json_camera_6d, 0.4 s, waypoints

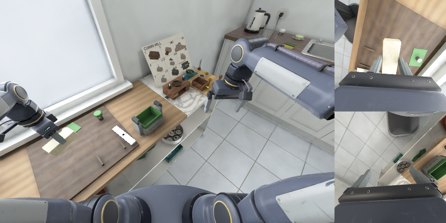R 213 -10 508, 0 66 75, -100 2 -1, 110. L -435 106 514, 0 66 76, -89 -34 30, 47. Base. Camera 642, 0 -66 -75
{"right": {"position": [0.213, -0.010, 0.508], "rotation": [0.023, 0.754, -0.657, -1.000, 0.017, -0.015], "gripper": 0.110}, "left": {"position": [-0.435, 0.106, 0.514], "rotation": [-0.454, 0.672, -0.584, -0.891, -0.343, 0.298], "gripper": 0.047}, "base": [0.000, 0.000, 0.000]}

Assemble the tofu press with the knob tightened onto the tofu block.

{"right": {"position": [0.213, -0.010, 0.508], "rotation": [0.023, 0.754, -0.656, -1.000, 0.017, -0.016], "gripper": 0.110}, "left": {"position": [-0.309, 0.035, 0.566], "rotation": [-0.555, 0.630, -0.543, -0.832, -0.419, 0.364], "gripper": 0.044}, "base": [0.000, 0.000, 0.000]}
